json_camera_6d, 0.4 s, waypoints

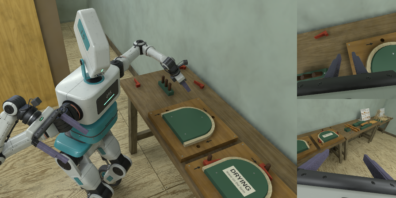R -272 171 985, 81 57 12, -34 64 -69, 128. L 251 -74 1738, 50 53 68, 36 59 -72, 40. Base. Camera 1157, 3 -78 -62
{"right": {"position": [-0.272, 0.171, 0.985], "rotation": [0.473, -0.521, -0.710, -0.341, 0.635, -0.693], "gripper": 0.128}, "left": {"position": [0.251, -0.074, 1.738], "rotation": [0.783, -0.613, -0.103, 0.364, 0.586, -0.724], "gripper": 0.040}, "base": [0.000, 0.000, 0.000]}

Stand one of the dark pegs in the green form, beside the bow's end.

{"right": {"position": [-0.272, 0.171, 0.985], "rotation": [0.473, -0.521, -0.710, -0.341, 0.635, -0.693], "gripper": 0.128}, "left": {"position": [0.139, -0.134, 1.840], "rotation": [0.726, -0.688, 0.010, 0.522, 0.542, -0.659], "gripper": 0.040}, "base": [0.000, 0.000, 0.000]}
